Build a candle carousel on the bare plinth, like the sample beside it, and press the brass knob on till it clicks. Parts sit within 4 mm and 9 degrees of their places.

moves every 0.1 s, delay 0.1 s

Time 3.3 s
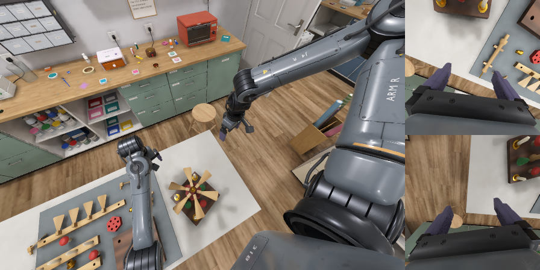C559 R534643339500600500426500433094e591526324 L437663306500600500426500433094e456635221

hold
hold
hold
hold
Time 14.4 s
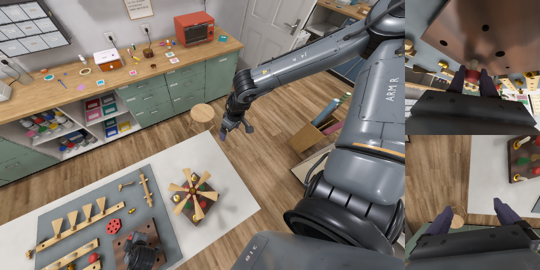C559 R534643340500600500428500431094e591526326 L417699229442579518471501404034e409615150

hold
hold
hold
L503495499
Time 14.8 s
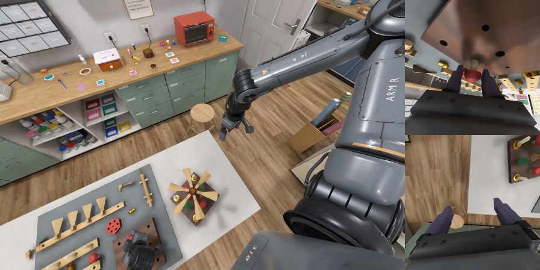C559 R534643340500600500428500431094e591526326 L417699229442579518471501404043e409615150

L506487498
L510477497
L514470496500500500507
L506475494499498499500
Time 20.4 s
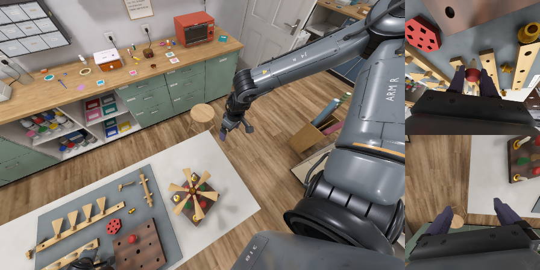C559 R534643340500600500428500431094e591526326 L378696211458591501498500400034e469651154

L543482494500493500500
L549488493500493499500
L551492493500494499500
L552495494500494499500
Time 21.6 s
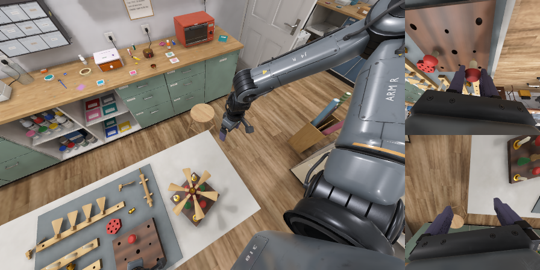C559 R534643340500600500428500431094e591526326 L431689203458590490523500403034e425619127

L500506500
hold
hold
hold
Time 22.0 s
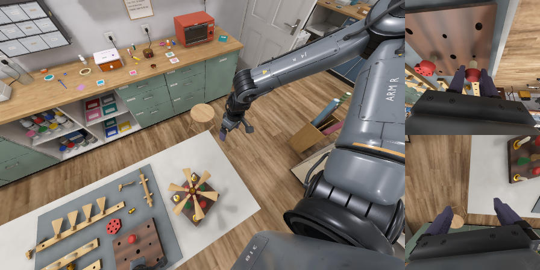C559 R534643340500600500428500431094e591526326 L431693203459591490523500403034e426620127

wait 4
L500502500
L499504500
L499505500
L500505500
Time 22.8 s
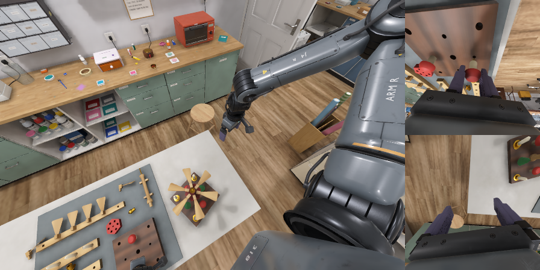C559 R534643340500600500428500431094e591526326 L431694203459590490523500403034e426621127

L501506500
L500506500
L500506500
L500506500
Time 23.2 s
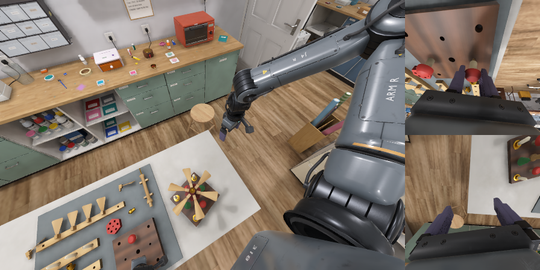C559 R534643340500600500428500431094e591526326 L431696203459590490523500403034e427622127

L500505500
L500505500
L500505500
L500504500
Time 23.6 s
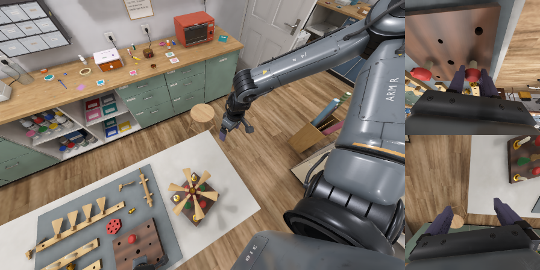C559 R534643340500600500428500431094e591526326 L431699203459590490523500403034e428622128

hold
hold
L500500500
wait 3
L500500500500500500510
L500500500500500500509
hold
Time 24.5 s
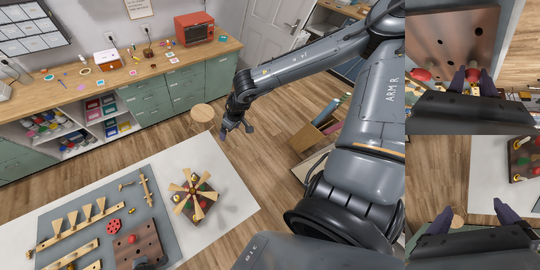C559 R534643340500600500428500431094e591526326 L431699203459591490523500403034e428623128

hold
L501498500
L503490501
L505480502
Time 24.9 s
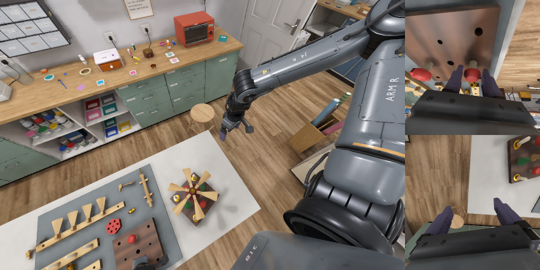C559 R534643340500600500428500431094e591526326 L431699203459591490523500403043e428622128

L507470502
L500467502499500500497
L477479499499500502500
L457493496499500503500
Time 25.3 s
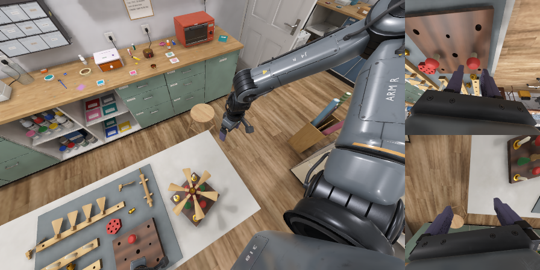C559 R534643340500600500428500431094e591526326 L432687204459590490523500403040e424619128

L448498495499500503500
L448500496500500503500
L447500496500500503500
L447500495499500503500
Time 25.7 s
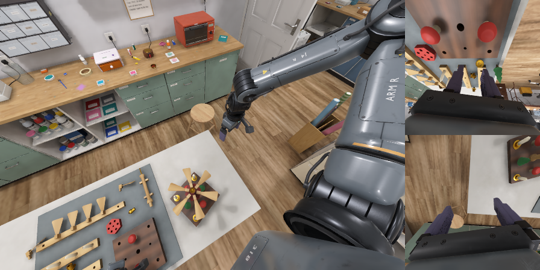C559 R534643340500600500428500431094e591526326 L415685202456589489523500403040e430621124

L447500495499500503500
L447501495499500504500
L446501494
L446500494500500503500
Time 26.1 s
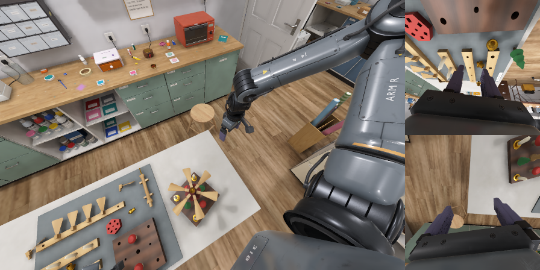C559 R534643340500600500428500431094e591526326 L389685200452587488523500403040e444633127

L448501495500500503500
L448501495499500503500
L447501495499500503500
L447501496499500503500
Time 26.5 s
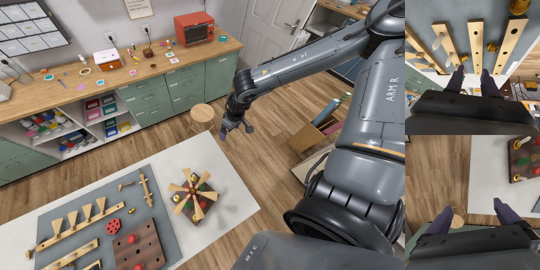C559 R534643340500600500428500431094e591526326 L366685197449585487523500403040e454646144

L448501496500500503500
L447501496500501504500
L448502496499501504500
L449502496499500503500
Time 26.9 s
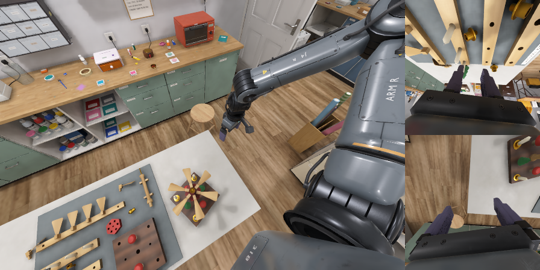C559 R534643340500600500428500431094e591526326 L342686195446583487523500403040e449648160

L451501497500500503500
L457501498500501503500
L470502499
L481501500500500502500
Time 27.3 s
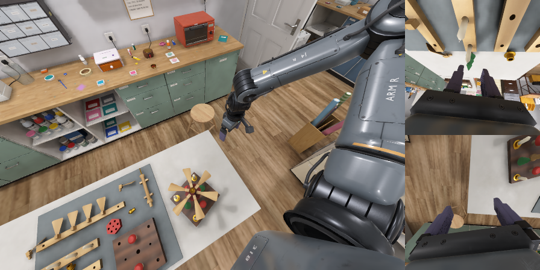C559 R534643340500600500428500431094e591526326 L322686193442581486523500403040e437644170

L489501500
L495501500
L498500500
hold
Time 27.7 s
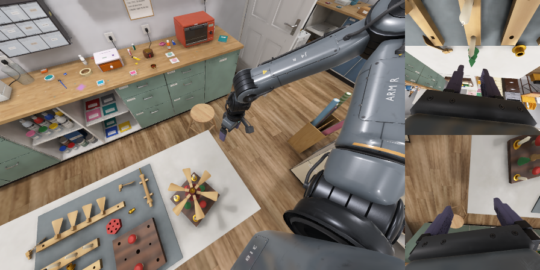C559 R534643340500600500428500431094e591526326 L316687193441580486523500403040e433641173

hold
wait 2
L497508500
L493516500
L490521499
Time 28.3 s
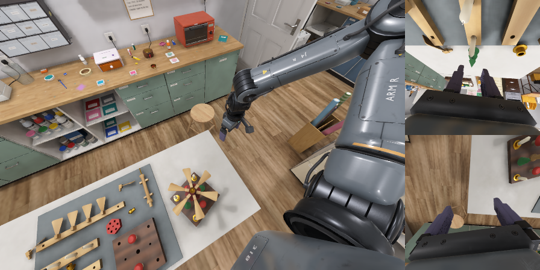C559 R534643340500600500428500431094e591526326 L315687193441579486523500403040e433641173

L488524498
L489523498
L491519498
L494515498
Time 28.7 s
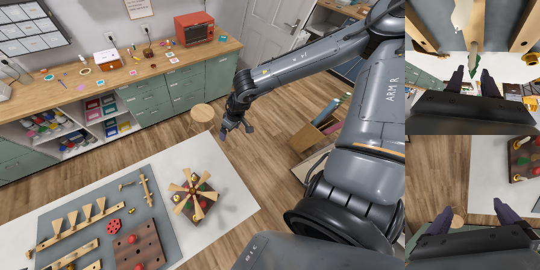C559 R534643340500600500428500431094e591526326 L310698192441579486523500403040e428638177

L495511498
L497507499
L498504500
hold
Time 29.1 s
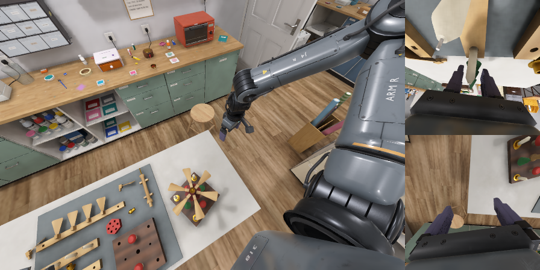C559 R534643340500600500428500431094e591526326 L308703192441579486523500403040e425635179

hold
L500500500500501501460
L500500500
L500500500500500500500
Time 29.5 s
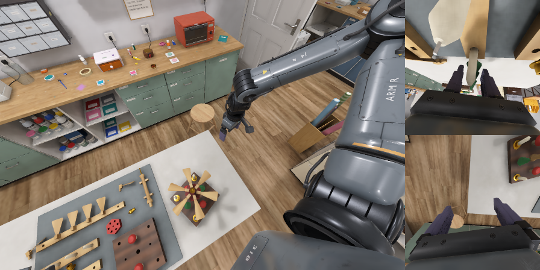C559 R534643340500600500428500431094e591526326 L308704192440579486522500403040e425635179

hold
hold
hold
hold
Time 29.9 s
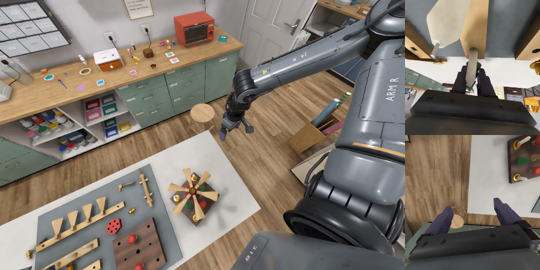C559 R534643340500600500428500431094e591526326 L308704192440579486522500403026e424635179

hold
L500491500
L499480500
L496471498
L493464497
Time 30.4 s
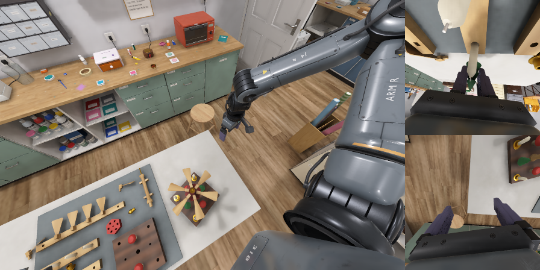C559 R534643340500600500428500431094e591526326 L308700192440579487522500403026e425636178

L500458498
L511457500
L528466503
L541474506
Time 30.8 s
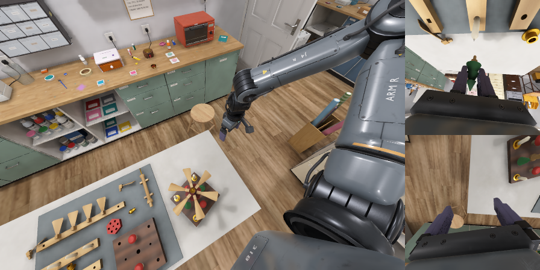C559 R534643340500600500428500431094e591526326 L308682191440579487522500403026e428638174

L549483507
L551488507
L550491507
L550494507
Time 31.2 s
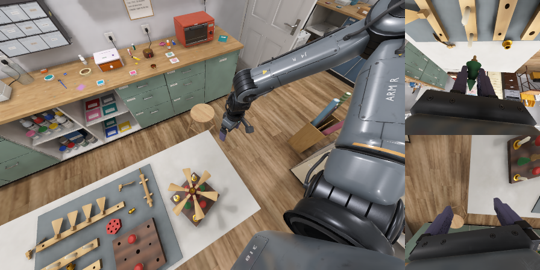C559 R534643340500600500428500431094e591526326 L328672194440579487522500403026e440644163

L551497508
L552499508
L552500508
L551501509
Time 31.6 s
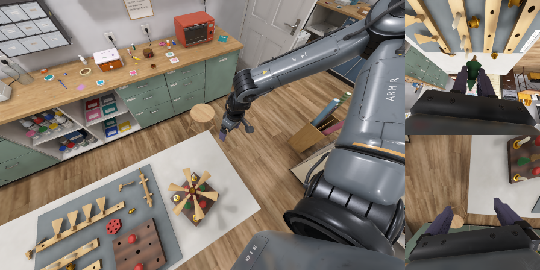C559 R534643340500600500428500431094e591526326 L348670196440579487522501403026e444642145

L551503509e473463461
L552505509e468459470
L552507509e466460482
L551508509
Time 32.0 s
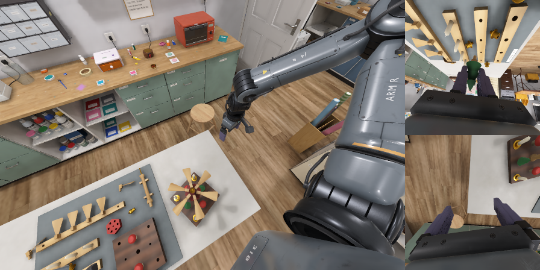C559 R534643340500600500428500431094e591526326 L373671201440579486522500403026e432626128

L551510509
L550513509500499499500
L548517510
L545521511
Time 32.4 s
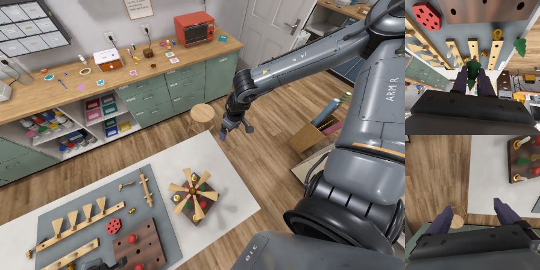C559 R534643340500600500428500431094e591526326 L393674204440579486523500403026e419613127

L535526510
L523529507
L511526504
L503520501
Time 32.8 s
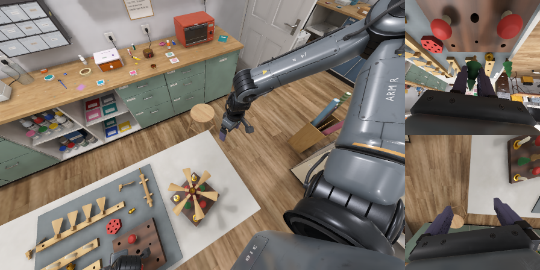C559 R534643340500600500428500431094e591526326 L411685209440579486523500403026e417616135

L500512500
L500506500
L500503500
hold
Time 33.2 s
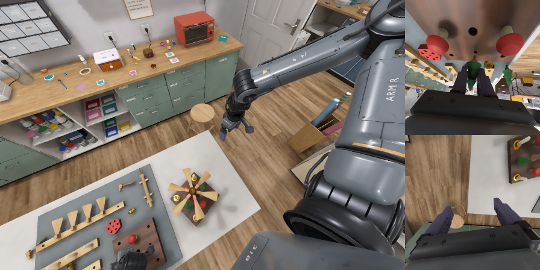C559 R534643340500600500428500431094e591526326 L412691209441579486523500403026e417618136

hold
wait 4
L500501500
L499503500501500502500
L499504500
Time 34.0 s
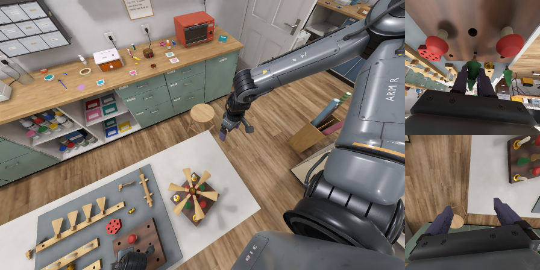C559 R534643340500600500428500431094e591526326 L412692209441579486523500403026e417618136

L499505500501500501500
L501506499
L501506500
L500505500
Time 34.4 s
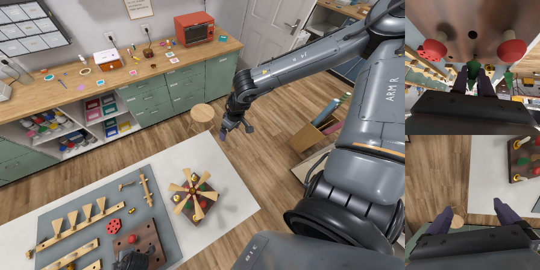C559 R534643340500600500428500431094e591526326 L412694209439578487523502403026e416617137

L500505500
L500506500
L500506500
L500505500
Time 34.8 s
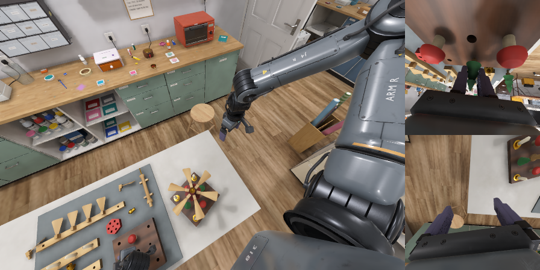C559 R534643340500600500428500431094e591526326 L412696209439578487523502403026e416618138

L500503500
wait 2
L500501500500500500510
L500501500500500500509
hold
